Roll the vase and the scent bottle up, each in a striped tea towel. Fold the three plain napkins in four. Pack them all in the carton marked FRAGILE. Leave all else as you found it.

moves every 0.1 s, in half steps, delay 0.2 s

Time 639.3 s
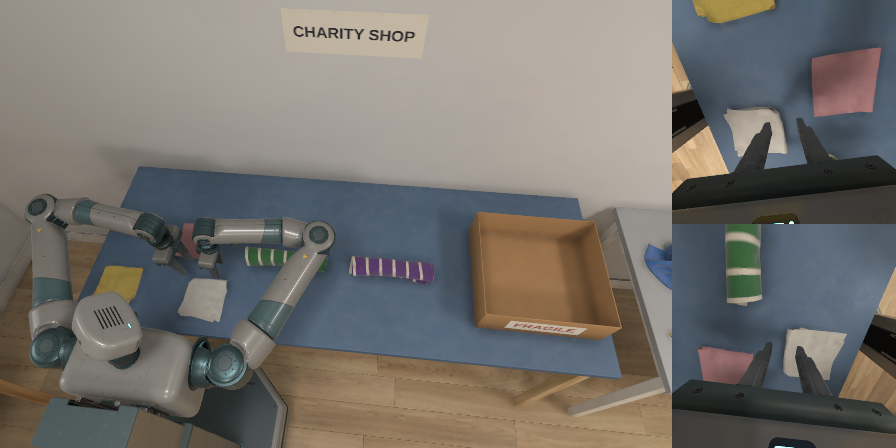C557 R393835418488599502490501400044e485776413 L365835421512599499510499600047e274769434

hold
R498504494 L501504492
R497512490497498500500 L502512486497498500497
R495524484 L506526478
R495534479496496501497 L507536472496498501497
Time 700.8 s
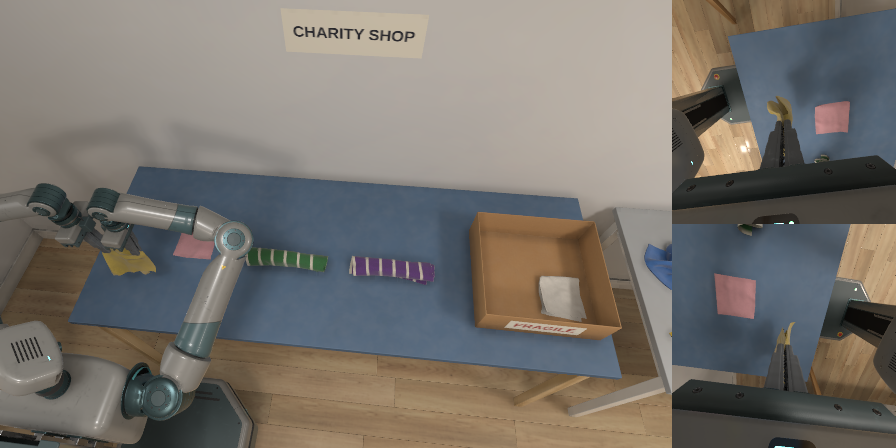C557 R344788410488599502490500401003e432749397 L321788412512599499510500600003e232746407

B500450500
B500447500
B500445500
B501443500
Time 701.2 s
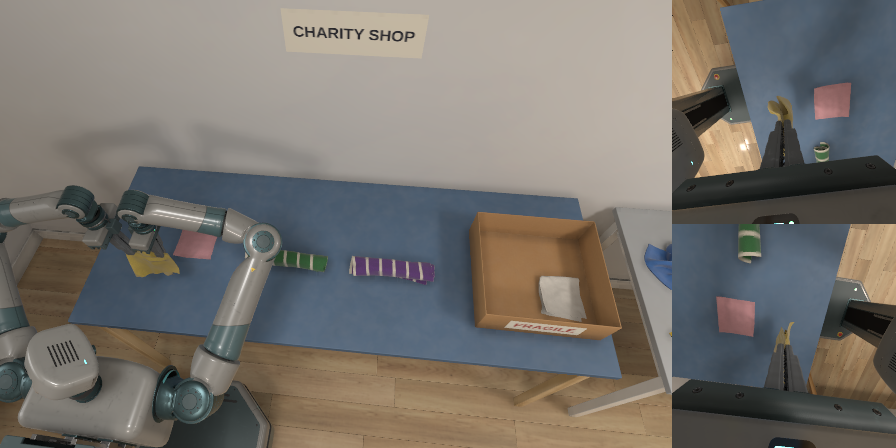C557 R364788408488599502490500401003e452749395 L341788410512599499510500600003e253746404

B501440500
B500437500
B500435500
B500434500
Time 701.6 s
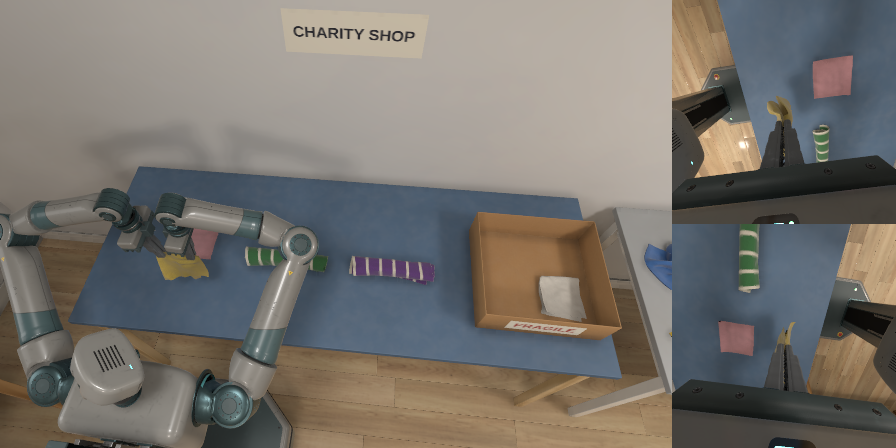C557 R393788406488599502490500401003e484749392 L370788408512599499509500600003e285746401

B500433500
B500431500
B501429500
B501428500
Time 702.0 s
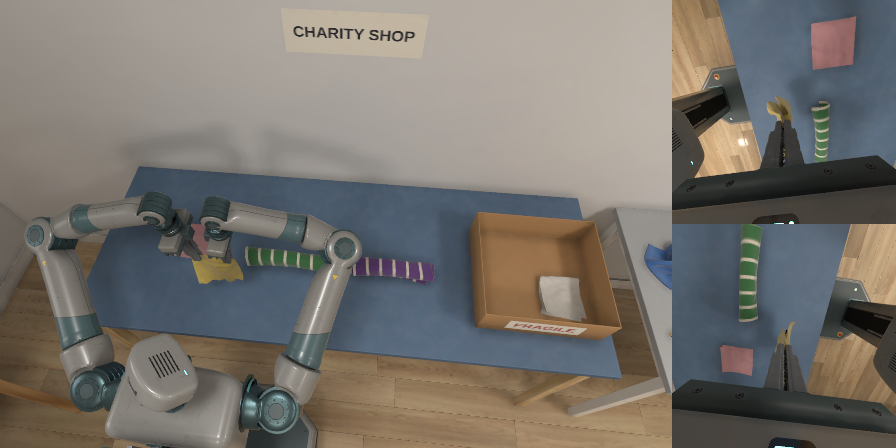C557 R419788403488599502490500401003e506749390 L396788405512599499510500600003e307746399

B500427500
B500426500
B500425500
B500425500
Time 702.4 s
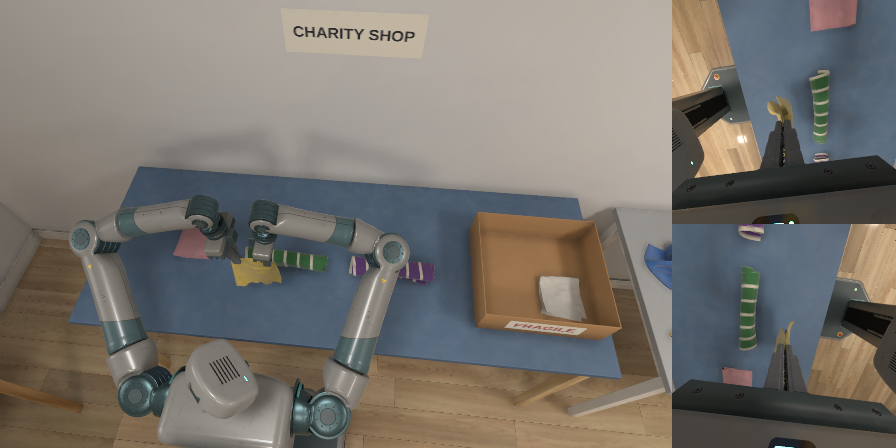C557 R454789400488599502490500401003e546749386 L431789402512599499509500600003e347746396

B500425500
B501425500
B501424500
B500424500
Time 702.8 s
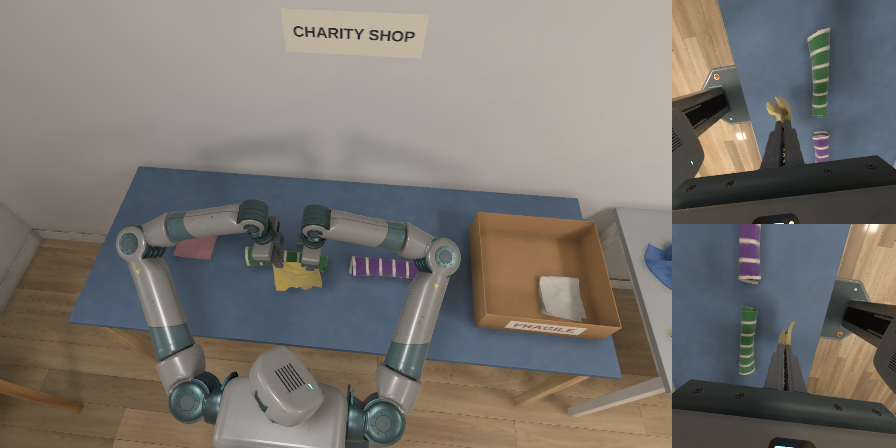C557 R483788397488599502490500401003e570749384 L460788399512599499509500600003e371746393

B500425500
B500426500
B500427500
B501428500
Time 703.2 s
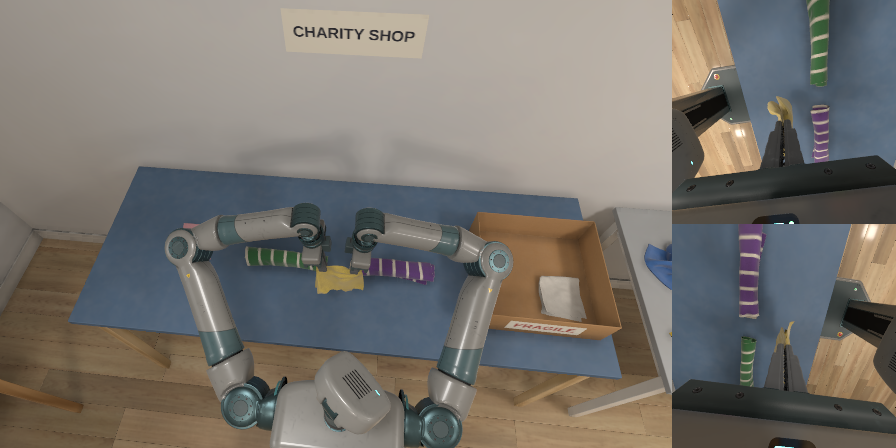C557 R516788394488599502490500401003e604749381 L493788396512599499509500600003e404746390

B501429500
B500430500
B500431500
B500433500
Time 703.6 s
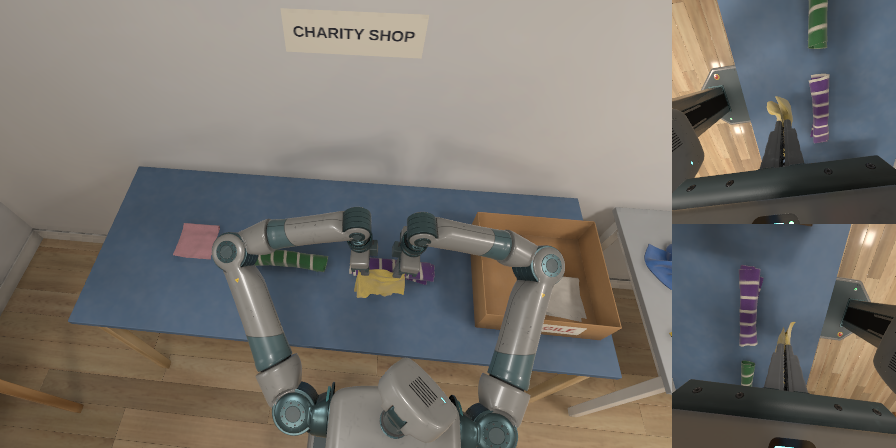C557 R552789391488599502490500401003e643749377 L529788393512599499509500600003e444746386

B500435500
B500437500
B501439500
B501441500
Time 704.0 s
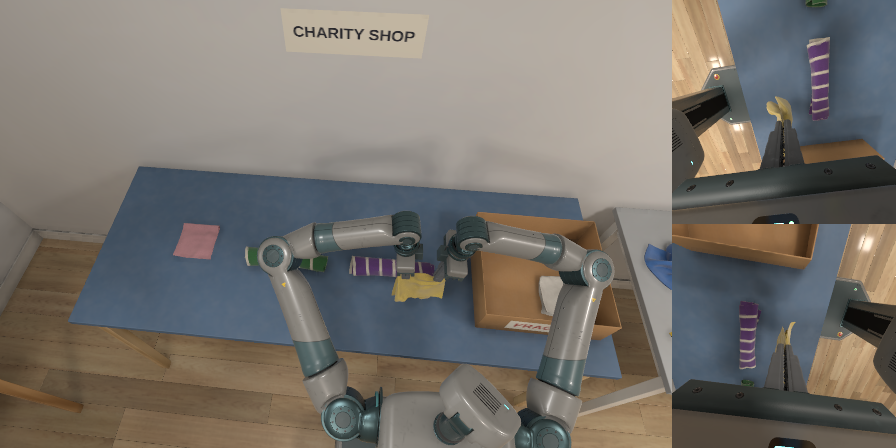C557 R581788387488599502490500401003e672749374 L558788389512599499509500600003e473746383

B500443500
B500446500
B500449500
B500451500
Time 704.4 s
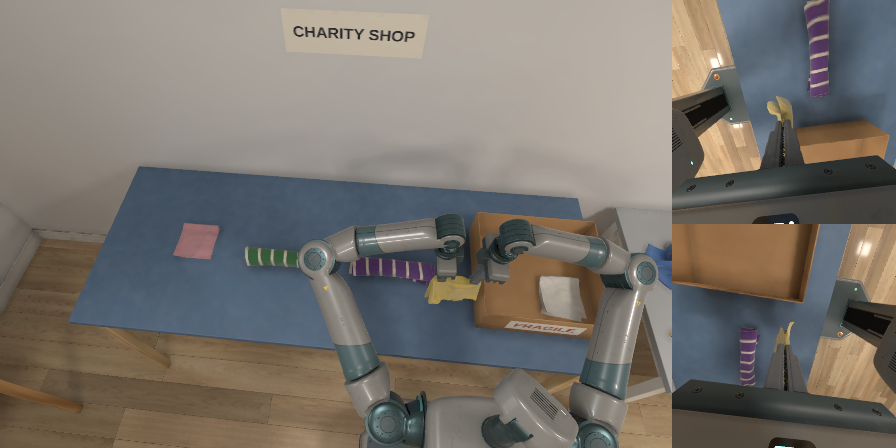C557 R607789385488599502490500401003e697749372 L584789387512599499509500600003e498746381

B500454500
B500458500
B500461500
B501464500
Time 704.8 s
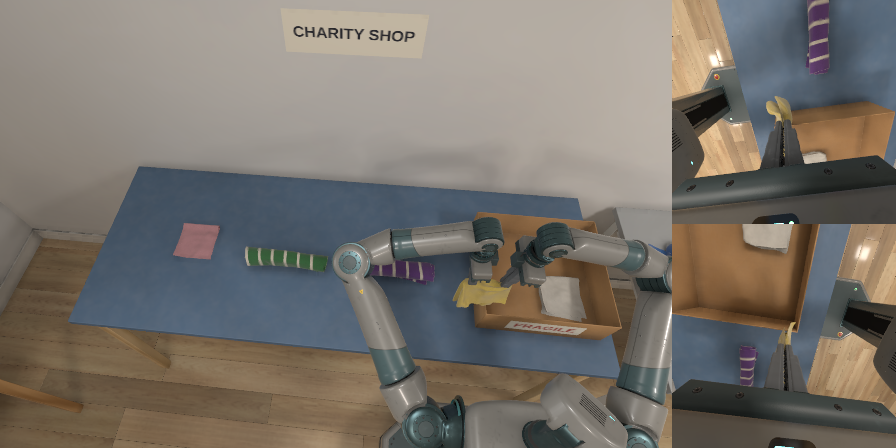C557 R625788383488599502490500401003e713749370 L602788385512599499509500600003e513746379

B501467500
B500470500
B500473500
B500477500
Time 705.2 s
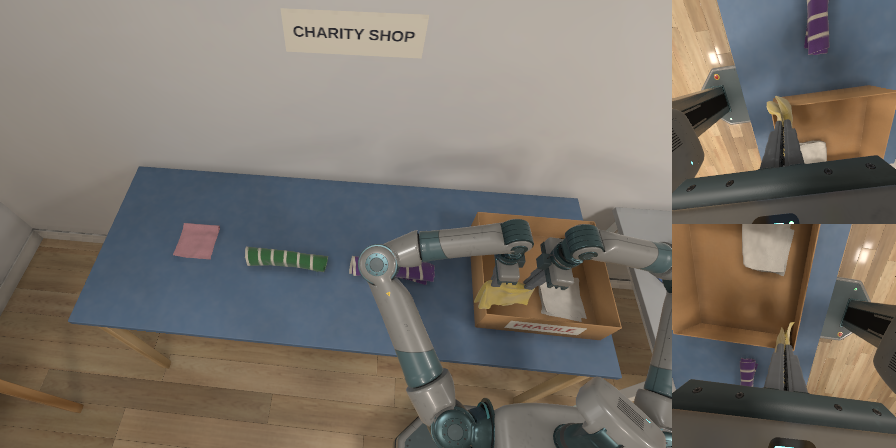C557 R643788382488599502490500401003e732749369 L620788384512599499509500600003e533746378

B500481500
B500485500
B500489500
B500492500
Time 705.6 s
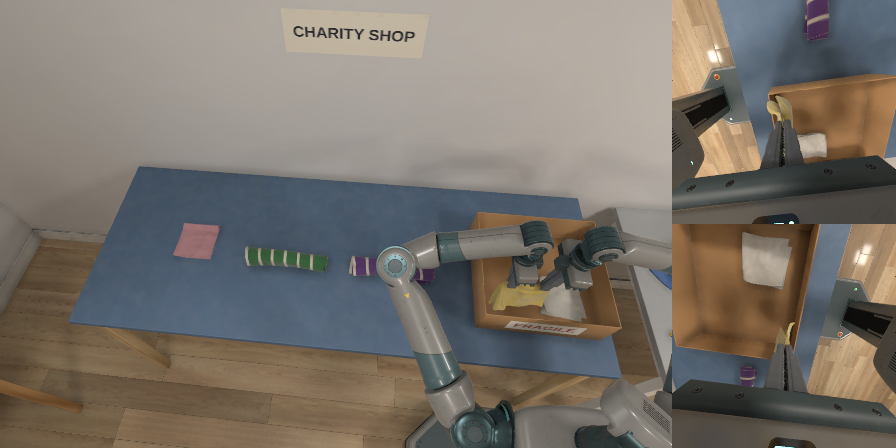C557 R653788381487599502490500401003e741749368 L630788383512599499509500600003e541746377

B500495500
hold
hold
hold
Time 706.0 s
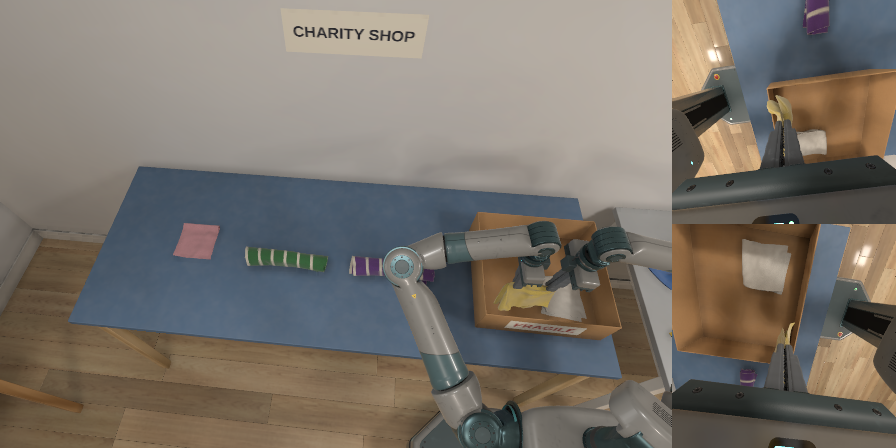C557 R656788380488599502490500401003e743749368 L633788383512599499509500600003e544746377

hold
hold
hold
hold
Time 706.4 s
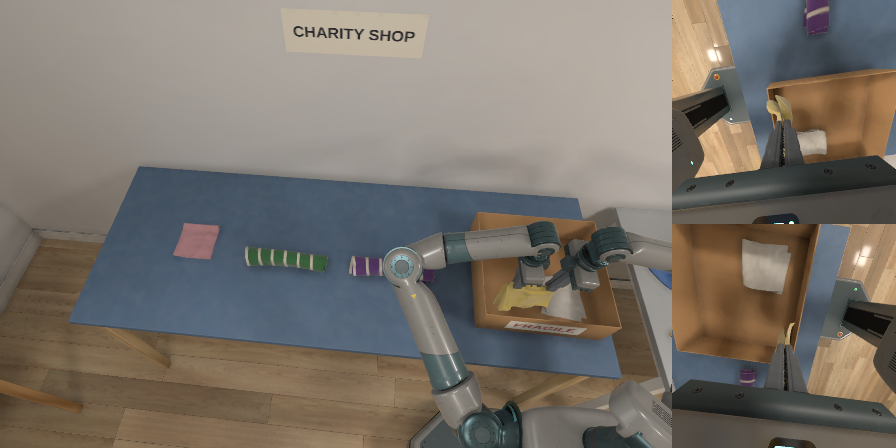C557 R655788380488599502490500401003e743749368 L632788383512599499509500600003e544746377

hold
hold
hold
R504502505 L504500505
R507504512 L507504512
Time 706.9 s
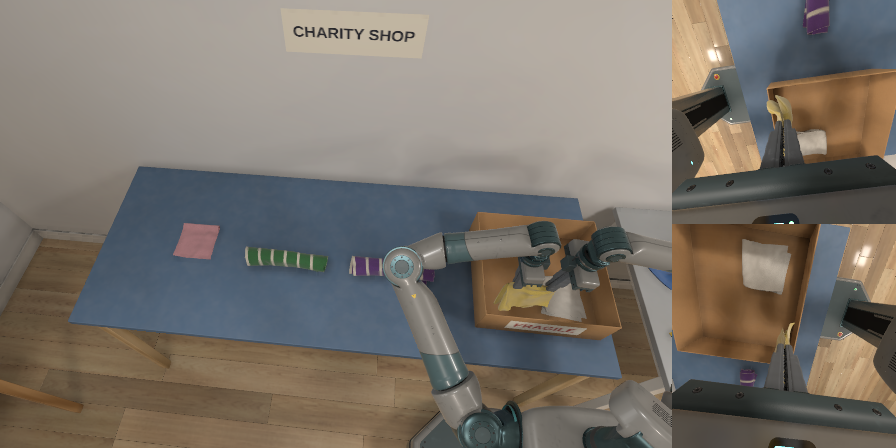C557 R656788380488599502490500401003e743749368 L632788383512599499509500600003e544746377

R512510523 L512510523
R516514528 L514516529
R516520528 L514520529
R513524520500498500500 L512524523
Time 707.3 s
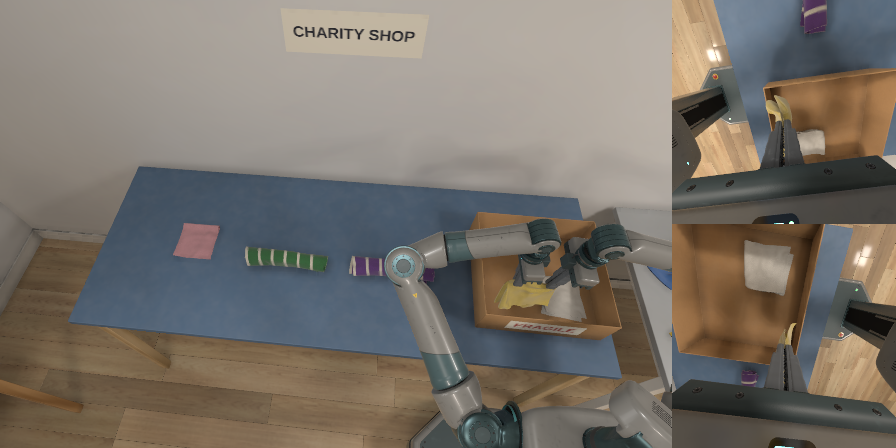C557 R657790384488599501490500401003e744751368 L634790386512599499510500600003e546748378

R508530511 L508530511
R505534504 L506534501
R503540498 L503540498
R502544496 L502542496
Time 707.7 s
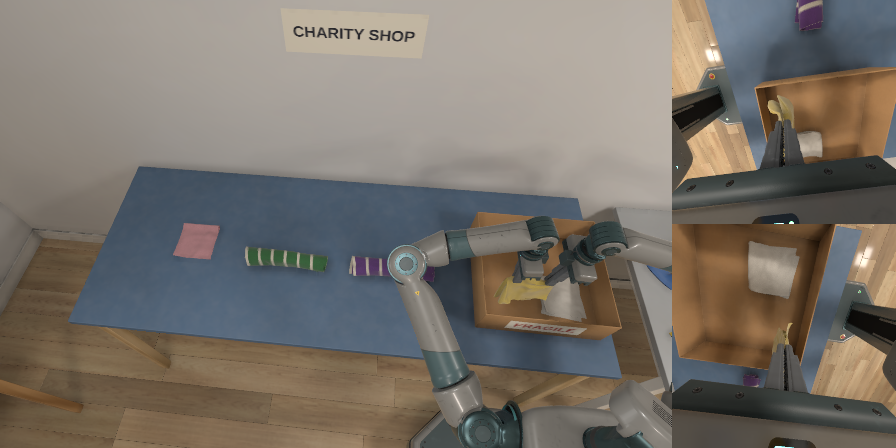C557 R659796387488599501491500400003e745755369 L636796390512599499509500600003e547751380

R502546496 L502546496
R501546494 L501546494
R500546493 L501546494e494524505
R498544491 L498544491
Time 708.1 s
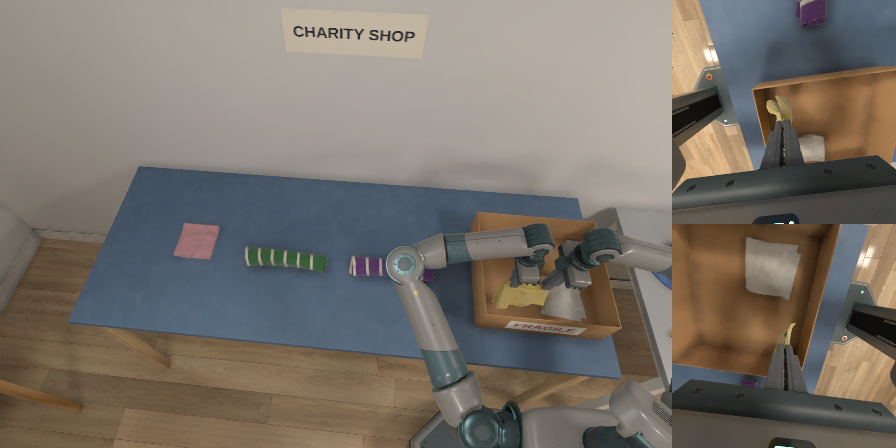C557 R659803387488599501491500400003e747759369 L636803389512599499509500600003e546755381

R500542487 L500542487
R501542484 L498542484
R499540481e508520501 L499540481
R497540480 L497540480
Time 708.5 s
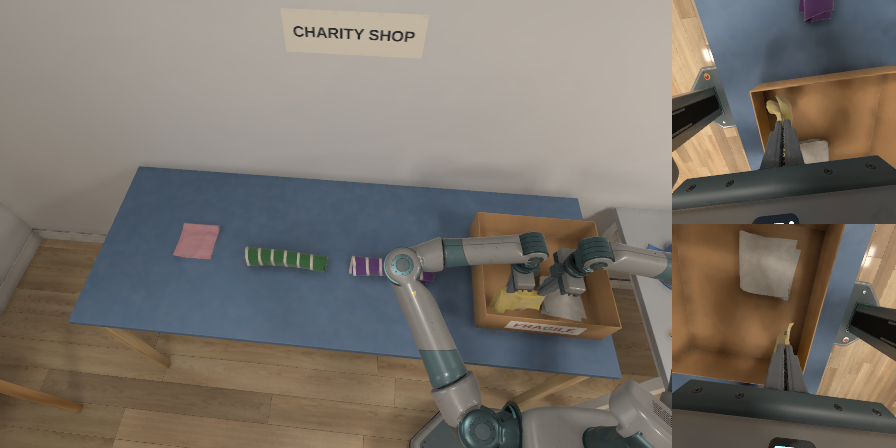C557 R659812385488599501491500400003e748766370 L636813388512599499509500600003e545760382

R499538481 L499538481
R500536483 L499536481
R499528486 L499528486
R499520488 L500520487
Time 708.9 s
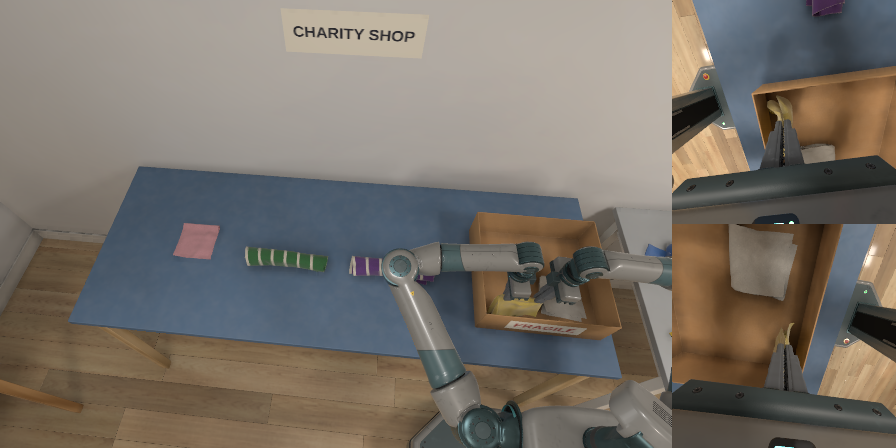C557 R659820382488599501491500400003e749769371 L636820385512599499509500600003e544764382

R500510493
hold
hold
R500498497
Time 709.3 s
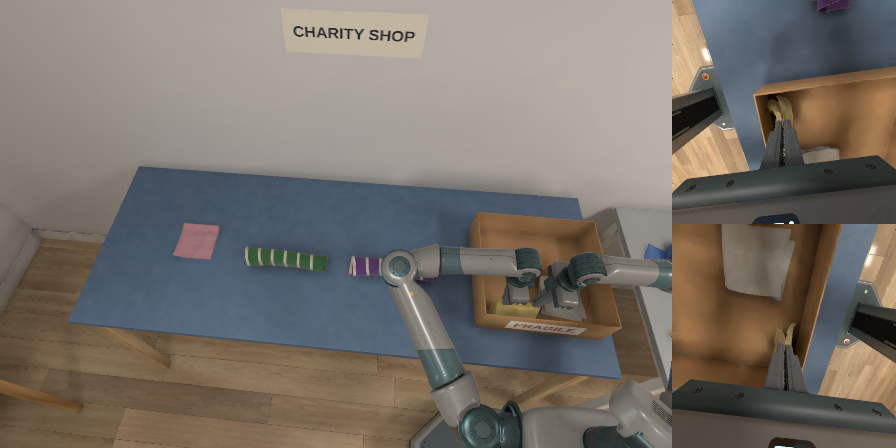C557 R659823381488599501491500400003e750771371 L636823383512599499509500600003e543765383

hold
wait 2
L500500500
R501502504499500498500 L501502504497500500500
R501506512497500500500 L501508512
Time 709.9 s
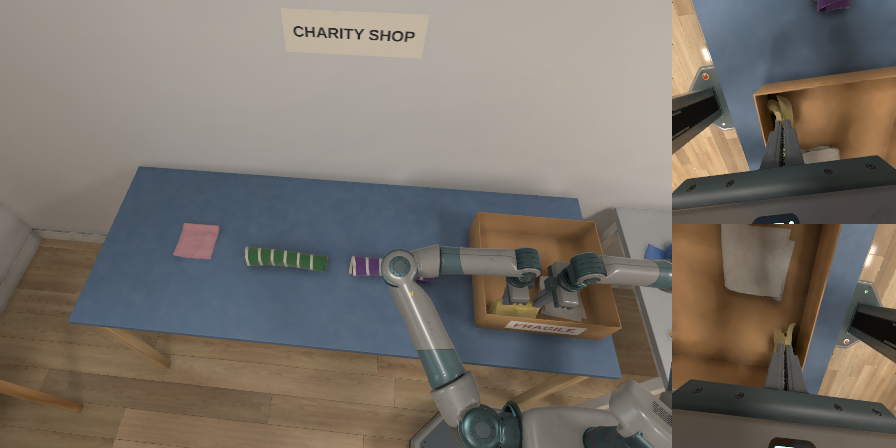C557 R659823381488599501491500400003e750771371 L636823383512599499509500600003e543766383

R504514522494502499500 L502514523496500501500
R505520531493502500500 L504520532493502500500
R506526535491500502500 L507526537491502502500
R506530538491500502500 L506530538491500502500
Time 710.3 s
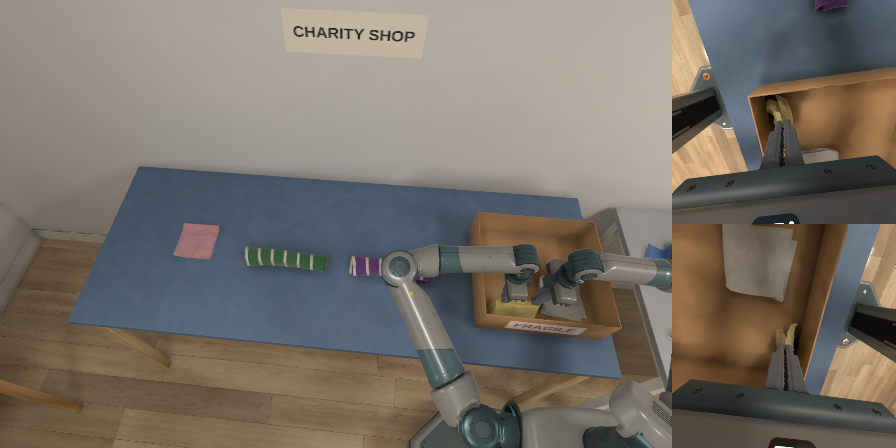C557 R659825385488599498490497401003e749773371 L636825387512599496510503599003e544768384

R506532538490500500500 L506532538491500502500
R505534536490500500500 L503534538491500502500
R505536536491500502500 L503536538490500500500e517526510
R505538536491500502500 L505538536490500500500
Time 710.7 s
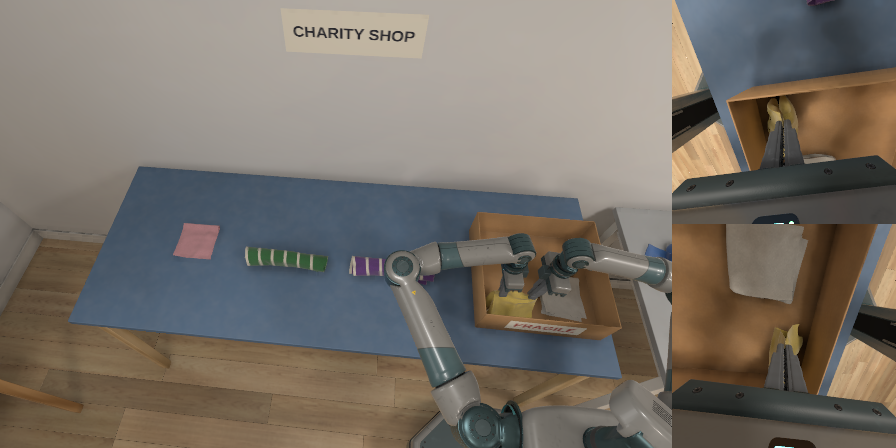C557 R660831392488599491490490401003e748778373 L637831395511599489510510599003e547773386

R505538536491500502500 L506538535491500502500
R503538535491500502500 L503538535491500502500
R503538535490502500500 L503536535490500500500
R505536536488502501500 L503534538488498501500
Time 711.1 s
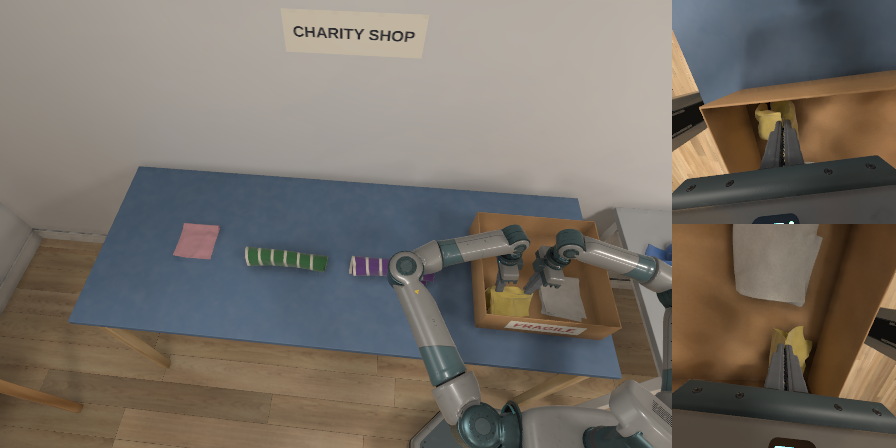C557 R661838399487598485491483402003e746784374 L638838402510598482510517598003e550778387

R505534536488500501500 L505534536488500501500
R506532538487500502500 L506534538487500502500
R504532539488500501500 L504534539488500501500
R504532539488500501500 L504532539488500501500
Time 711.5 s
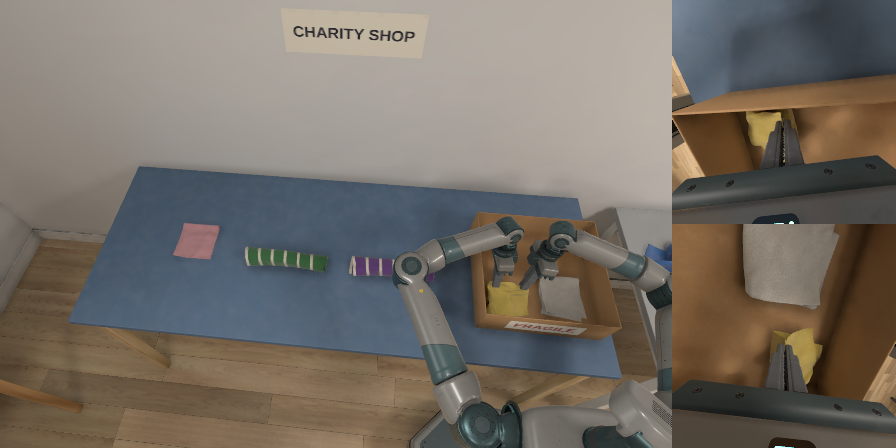C557 R661844405486596478490476403003e743788375 L638844408510596475510524597003e553782389

R503530538490500500500e460516513 L503530538490500503500
R505526534491500502500e464510512 L505528534491500502500
R503522528493500500500 L503522528494500502500
R503514520 L503514520
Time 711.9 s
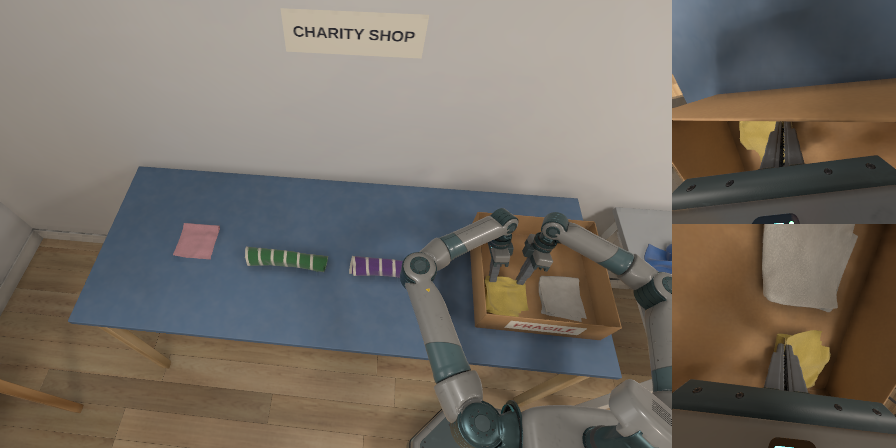C557 R662851414485594469491467406003e735792377 L639851416509594466510533594003e562788391

R500506510 L503506510500500500500
hold
R502500499
L499498498
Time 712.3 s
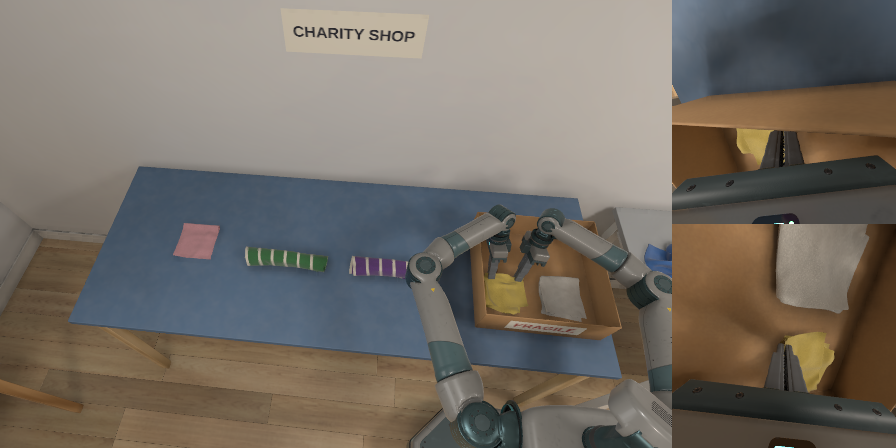C557 R662853416485593467491466407003e733793378 L639853419509593465510534593003e565789392

L499498498e507494502
hold
hold
hold
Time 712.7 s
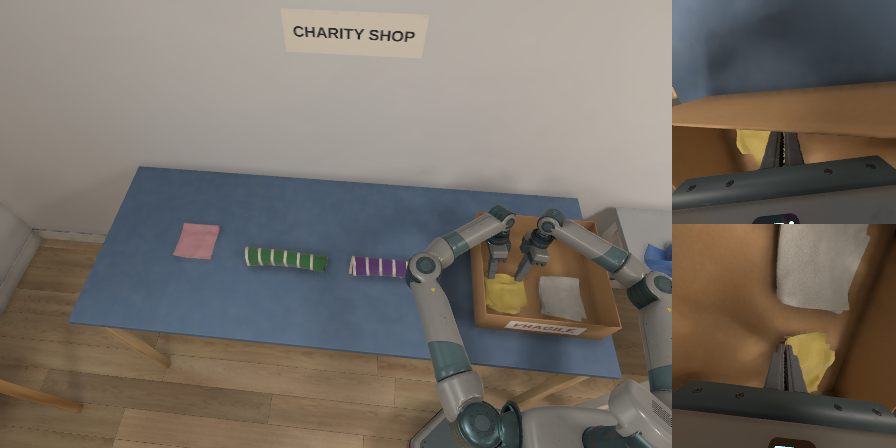C557 R662853417485593467490466406003e733793378 L639853419509593465510534594003e565789392

R500498497500500500523 L500498497500498500523
hold
hold
hold
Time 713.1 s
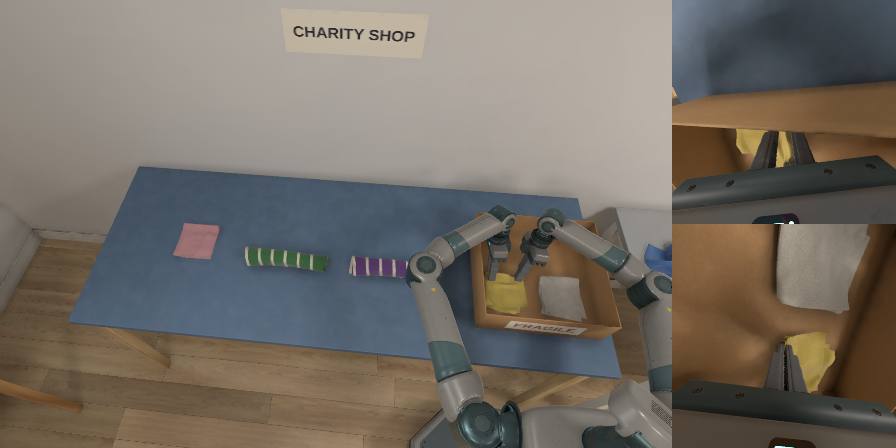C557 R662853417485593467490466406026e733793378 L639853419509593465509534594026e565788392

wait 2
R502492509 L500492507
R503486518 L500484517
R503474525501500502500 L502474526
R506464525504500502500 L503464525503502500500
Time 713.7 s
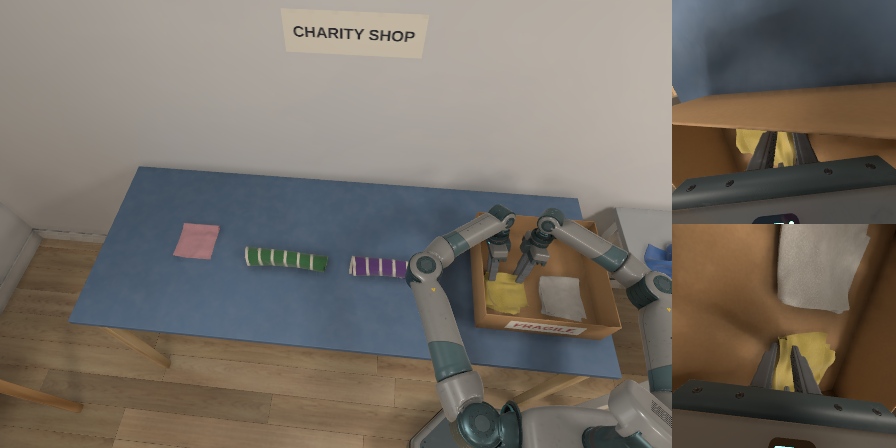C557 R663852418485593467491466407026e732792378 L639852420509593465509534594026e566788392

R507450520511500502500 L504450519510502500500
R507438512519500499503 L506438511519500499503
R508432507522500496500 L505432506523500498500
R508428504522500496503 L504430505523500498500
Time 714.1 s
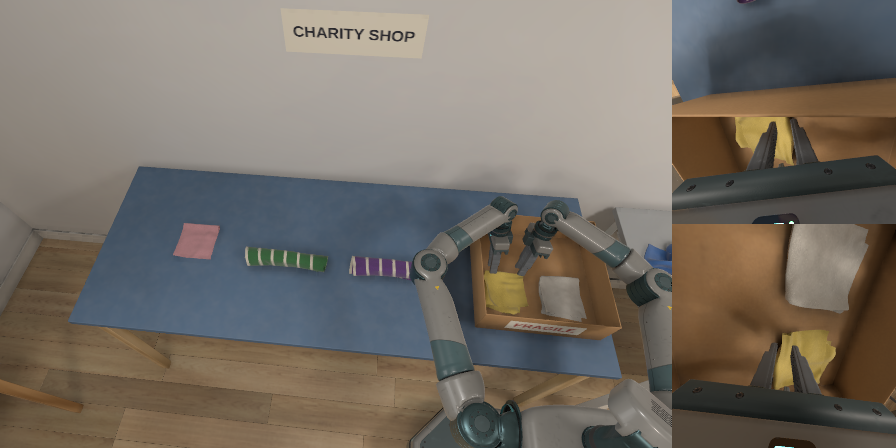C557 R664844422485595473491471405029e732788378 L640844425509595470510529595029e567783392

R511430504520500497500e523452491 L505430506520500497500e489454496
R514432505519500499503 L508432507519500499505e494456495
R515432504519500499500 L509430506518500497500e496456495
R515432504517500500500 L510434503518500497503e499462496
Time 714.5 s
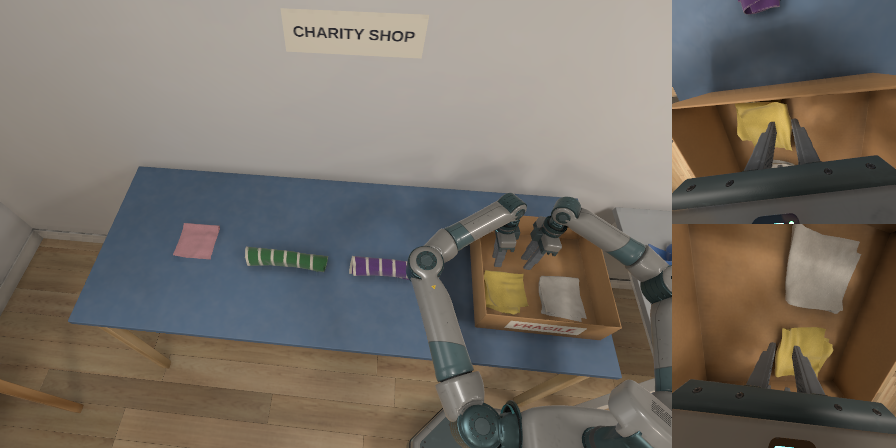C557 R666832424487598486490484402035e737779377 L641832426510598483510516598034e563775391

R515434504517500500500 L508436504518500497500e498462494
R516442505516500498503 L508440504516500498500
R512452503513500498500 L508452504513500500500
R510464503509500498500 L507464502510500500500
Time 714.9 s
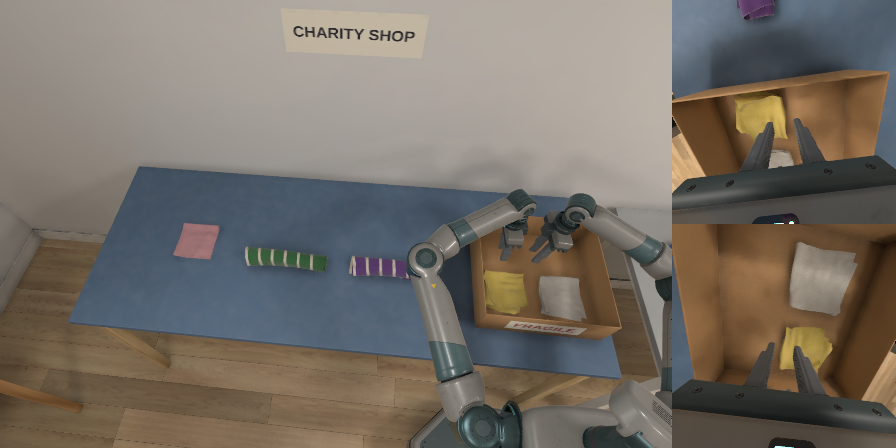C557 R668822425487599495490494401038e741773375 L642822427512599493510506599037e562769390

L503480500
R504490499503500500500
R500498497
hold
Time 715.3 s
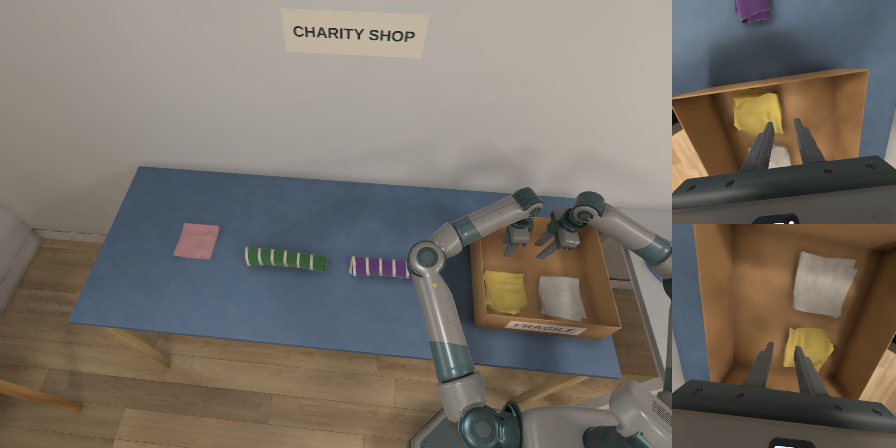C557 R670816425488599501490499400038e743769373 L643816428512599498510500599037e562764389

L500498497
hold
hold
hold
R499498498
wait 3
R498498491500506500497
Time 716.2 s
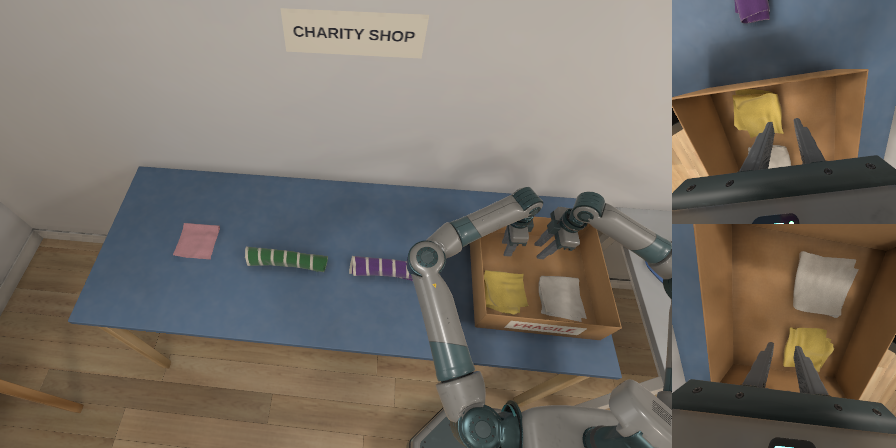C557 R670816425488599501490500400038e743769373 L643816428512599498510501599037e562764389

R495498484499512498493
R491500474499520498500
R488500467499528496494
R486502461499534496500
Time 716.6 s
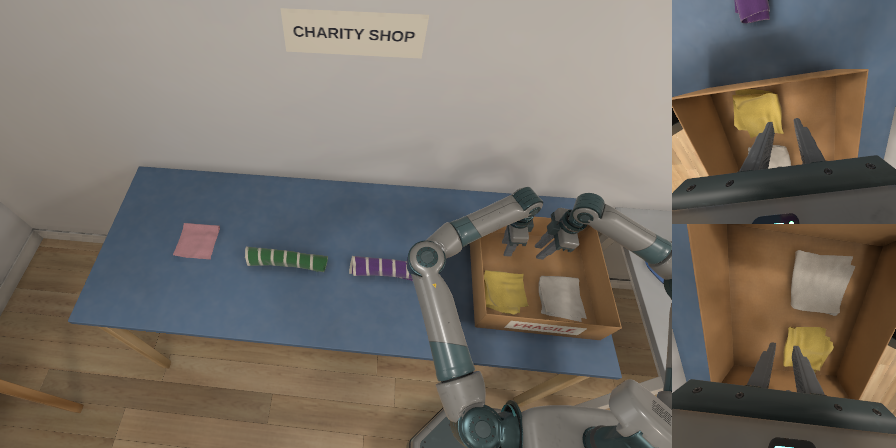C557 R669816423488599501484499401031e743769373 L643816428512599498510501599037e562764389

R484504457499538496495
R484506457498538497500e497490500
R484508457498538497494
R484508457496538495500
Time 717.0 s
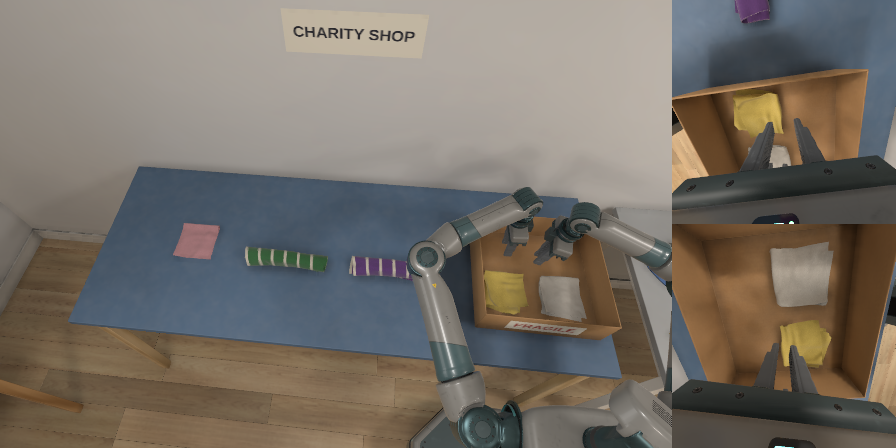C557 R666817416492600503462500408020e744767373 L643816428512599498510501599037e562764389

R484510457496538495496
R482510459498540497500
R481512457498540497500
R481516457498538497500
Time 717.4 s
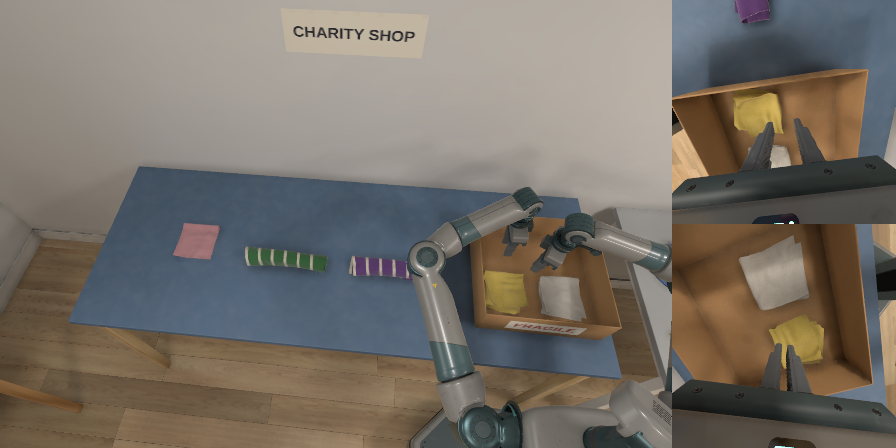C557 R663819409495600504440500420009e743766373 L643816428512599498510501599037e562764389

R480520455496538498500
R480526455497540500500
R480530455497540500497
R480536455496538498500
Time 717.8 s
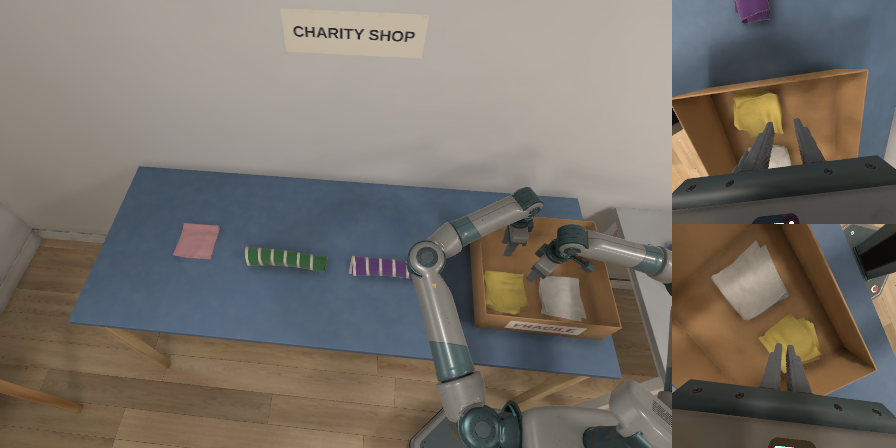C557 R659823402498600503422500437009e741766373 L643816428512599498510501599037e562764389

R480538455496538498495e488510507
R479542458496538498500e488512507
R483542463497540500500
R485544466497538500500
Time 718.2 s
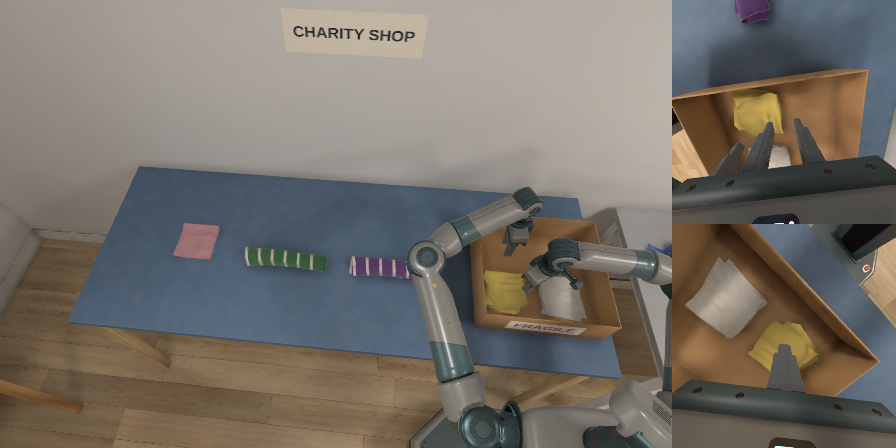C557 R656829395499600502411500455000e739767374 L643816428512599498510501599037e562764389

R487544470497534500500
R489548471497528500500
R490550473498520501500
R493554478500516500500
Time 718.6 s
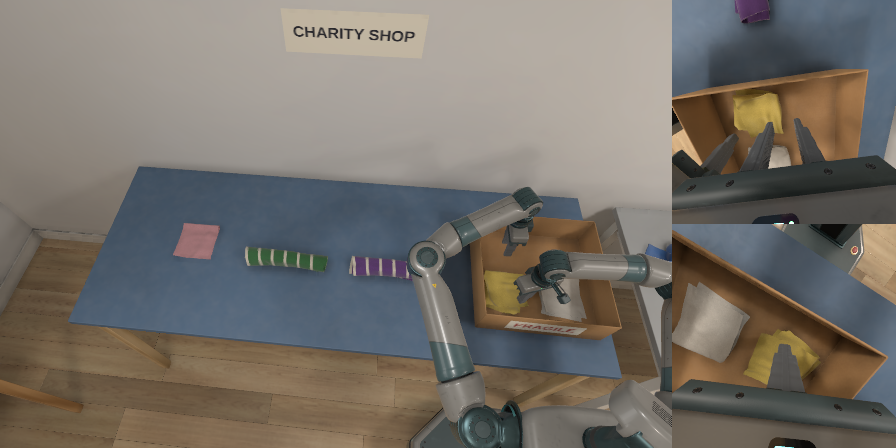C557 R653839389500600500402500479000e737771376 L643816428512599498510501599037e562764389

R495554484500514500500
R497554490
R501550494
R500540497
